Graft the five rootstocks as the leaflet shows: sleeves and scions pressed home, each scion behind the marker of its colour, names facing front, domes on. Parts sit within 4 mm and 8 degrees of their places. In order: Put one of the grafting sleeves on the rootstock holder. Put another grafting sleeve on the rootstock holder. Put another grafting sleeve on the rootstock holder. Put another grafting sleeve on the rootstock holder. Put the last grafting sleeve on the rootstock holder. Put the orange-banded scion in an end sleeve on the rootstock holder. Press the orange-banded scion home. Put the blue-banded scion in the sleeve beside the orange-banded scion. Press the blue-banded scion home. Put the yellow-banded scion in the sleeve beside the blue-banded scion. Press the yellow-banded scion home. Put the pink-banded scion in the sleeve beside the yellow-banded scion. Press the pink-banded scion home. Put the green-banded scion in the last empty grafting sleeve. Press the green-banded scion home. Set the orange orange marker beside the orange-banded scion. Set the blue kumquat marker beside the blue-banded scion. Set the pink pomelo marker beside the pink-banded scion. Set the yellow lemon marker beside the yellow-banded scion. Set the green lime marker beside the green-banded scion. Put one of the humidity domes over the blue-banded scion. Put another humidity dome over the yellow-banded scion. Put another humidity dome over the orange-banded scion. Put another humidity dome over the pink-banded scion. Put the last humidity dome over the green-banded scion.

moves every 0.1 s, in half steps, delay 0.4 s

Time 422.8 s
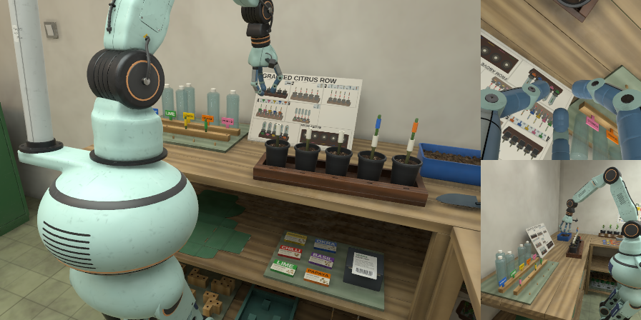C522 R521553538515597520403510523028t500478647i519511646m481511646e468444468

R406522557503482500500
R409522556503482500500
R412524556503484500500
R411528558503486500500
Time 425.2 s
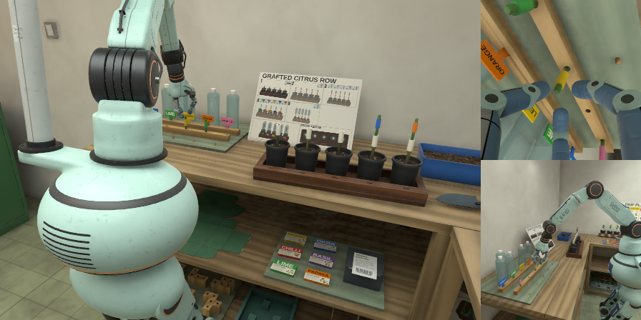C522 R447589590509595529403515479024t500480646i517510645m483510646e446472507

R500520503t500497502i503502502m497502502
R500516500
hold
hold
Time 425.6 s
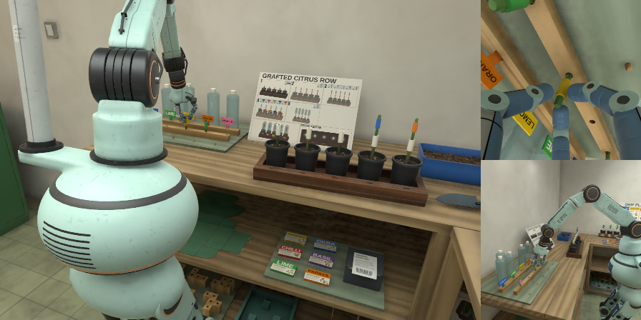C522 R448596592509595529403515479013t500485645i512507644m488507644e446477511

R500500500
Rt500506500i496498500m504498500
hold
Rt500506500m504497500
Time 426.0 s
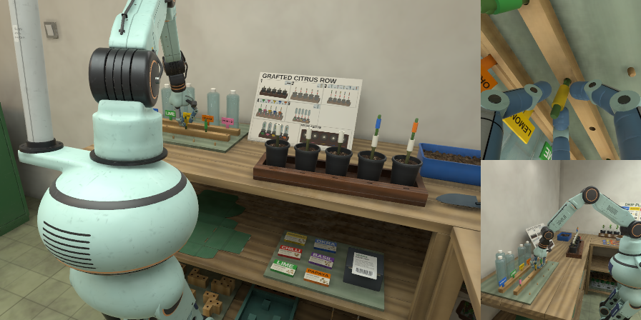C522 R448598592509595529403515479023t500480647i517510646m483510647e446478511

Rt500506500i496497500m504497500
Rt500506500i496497500m504497500
Rt500506500i496497500m505498500
Rt500503498i497498498m503498498
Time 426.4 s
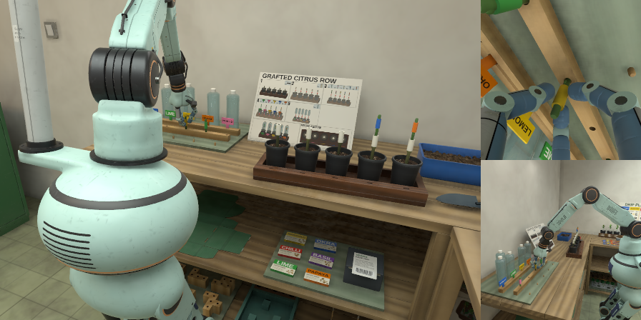C522 R448598592509595529403515479014t500486647i514508646m487508647e446478511

Rt500505496i493496496m507496495
Rt500508494i489494493m511493492
Rt500509495m511493493
R500496500
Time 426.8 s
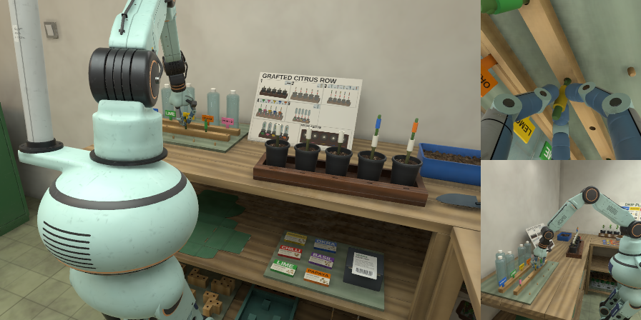C522 R448598592509595529403515479009t500489648i512507647m488507648e446478511

R500492500
R500486500
R500482500
R500476500
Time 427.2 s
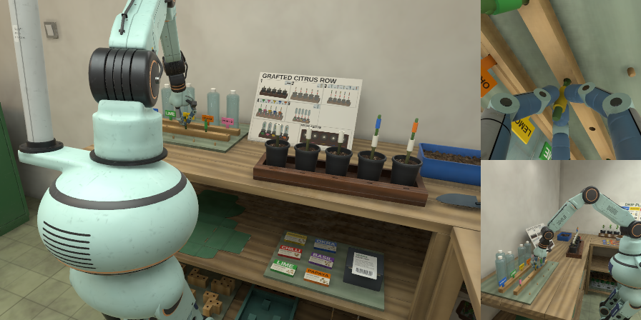C522 R448598592509595529403515479008t500489646i511506646m489506646e446478511

R500470500
R500470500
R502476501
R500484500
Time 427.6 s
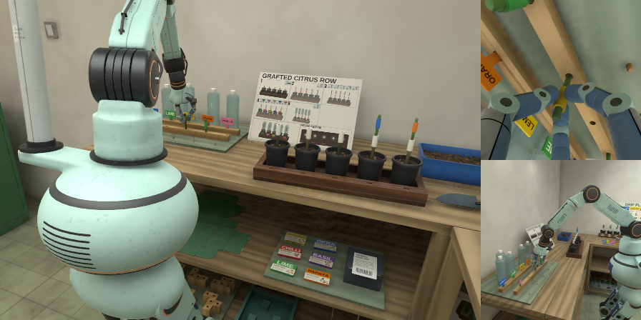C522 R448594592509595529403515479008t500489646i511506646m489506646e446476510

hold
hold
hold
R503486500
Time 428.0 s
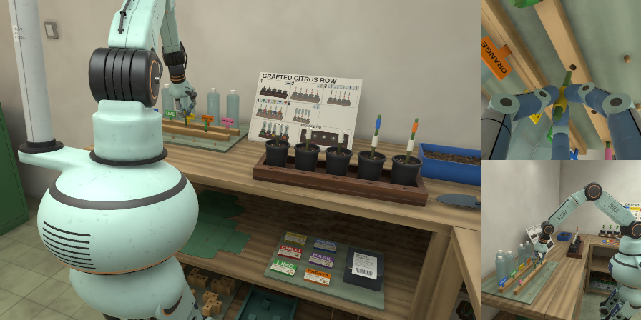C522 R448589592509595529403515479008t500489646i511506646m489506646e446473508

R508470497500502500500
R522454484500504500500
R538446472499506502500
R552442461499508502500
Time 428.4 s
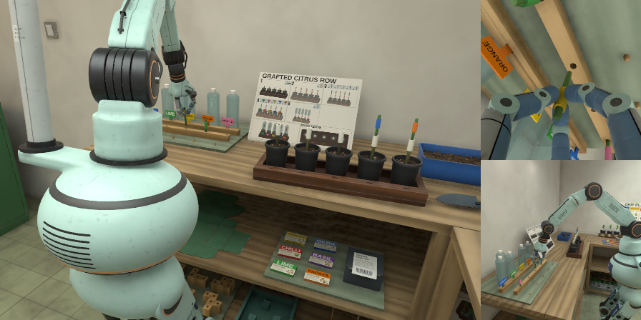C522 R448587592509595529403515479008t500489646i511506646m489506646e446472507

R565442453499510502500
R573446446497510500500
R577450445496512502500
R578458443496514502500
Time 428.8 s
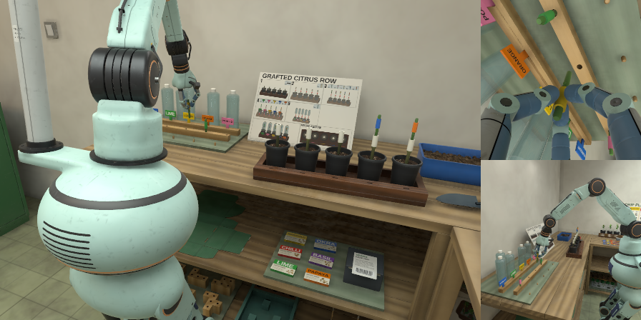C522 R456576587509595529402515483008t500489646i511506646m489506646e449463500

R579464442496514502500
R579468442497514500500
R582472441497516500500
R582476441497516503500
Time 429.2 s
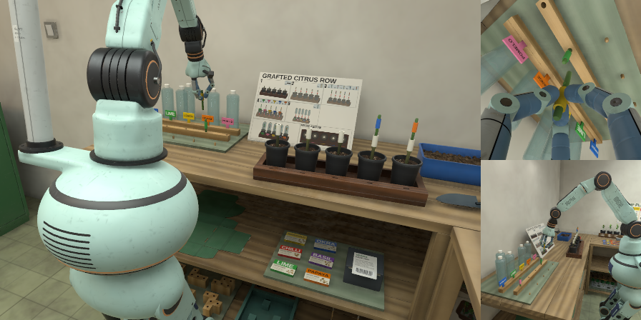C522 R472565575511596527401513492008t500489646i511506646m489506646e456454489

R585478438496518502500
R585480438497518500500
R584484440497516500500
R584482440497516500500
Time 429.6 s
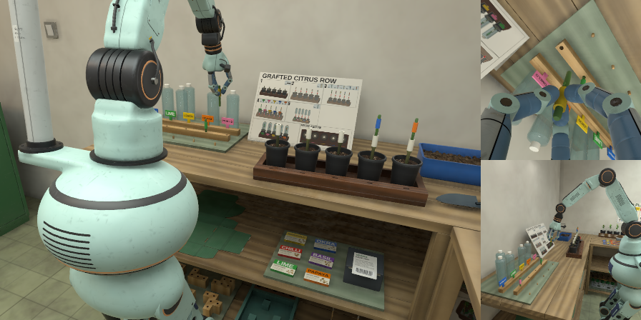C522 R490559562512596524401511503008t500489646i511506646m489506646e461448479

R585482438497518500500
R585480438497518500500
R582480439497518500500
R584478440497518500500
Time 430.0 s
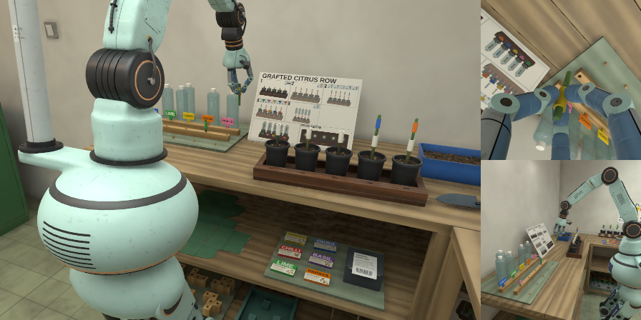C522 R509555549514597521402510516008t500489646i511506646m489506646e466446472

R582478441497518500500i489494494m510495495
R584476440498518499500
R582478439497516497500
R582480439496516499500
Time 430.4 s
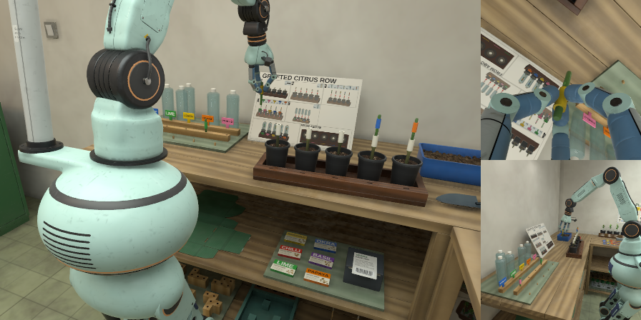C522 R527550535515597518405510529008t500489646i511506646m489506646e471444467

R585484438497516500500
R585490438498514499500
R586496437498514499500
R585506438498514499500
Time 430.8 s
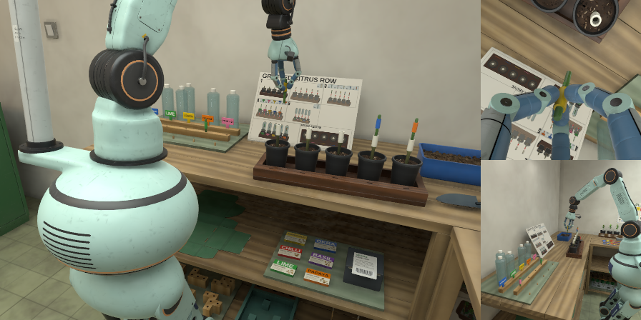C522 R546545522517597514409510541008t500490646i511507646m489506646e476445463

R582516441498514499500
R578526443498512499500
R571536448500510497500
R552542461500508497500
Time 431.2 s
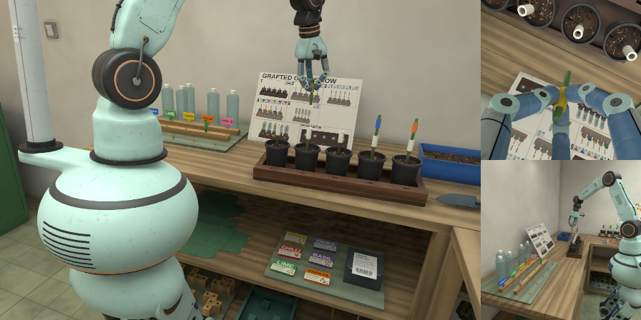C522 R564545509518598512414510550008t500490646i511507646m489506646e485448461

R538544472498506499500
R520538486
R508528494500502497500
R503516497
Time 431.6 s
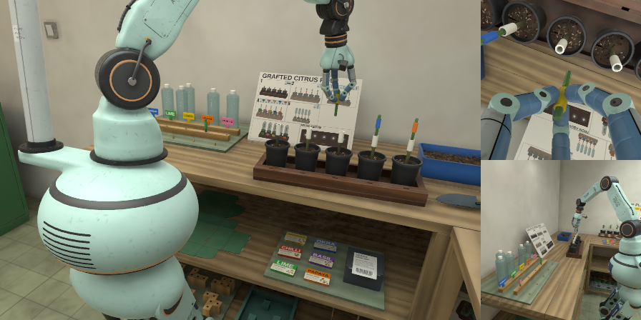C522 R580552498519598510418511556008t500490646i511507646m489506646e495454460

hold
hold
hold
R499502502
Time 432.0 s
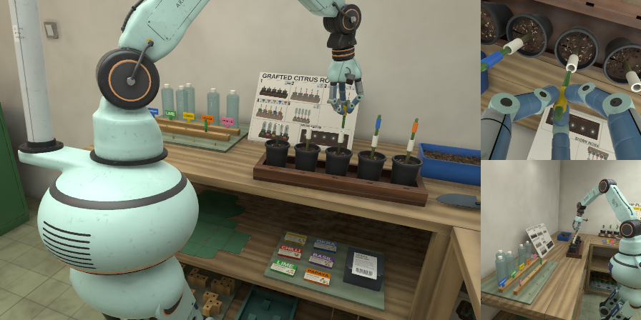C522 R583558496521597509419512558008t500490646i511507646m489506646e499456461

R497506500
R496510502
R497510500t500507497i489493493m510494495
R500512500
R500512500
R500512500
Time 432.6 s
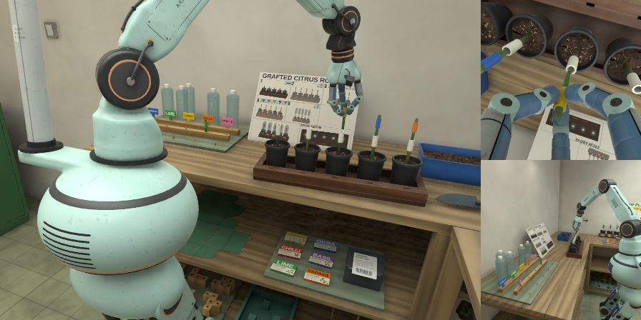C522 R582559496521597509419512558008t500490646i511507646m489506646e499457461

R500512500
R500512500
R500510500
R501510498
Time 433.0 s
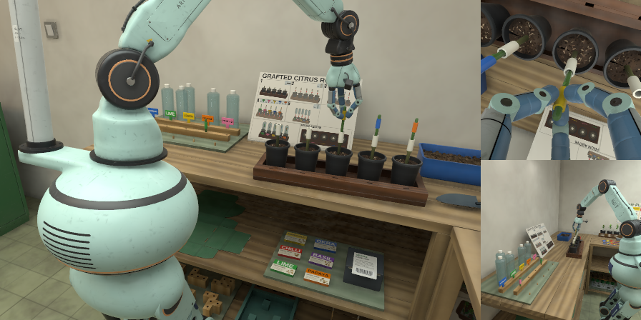C522 R582562496521597509419512558008t500489647i511506646m489506646e500457461

R501508498
hold
R500500500
hold
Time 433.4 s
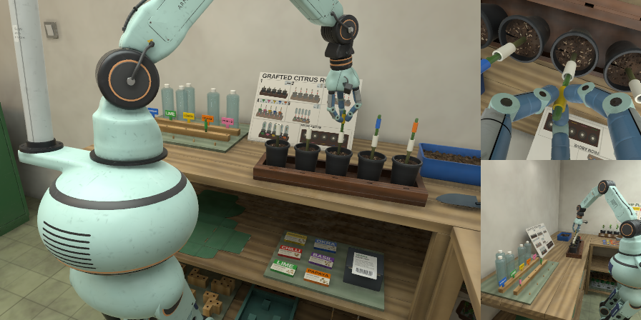C522 R582564496521597509419512558008t500489647i511506646m489506646e501458462

hold
Rt500508496i490495494
hold
hold
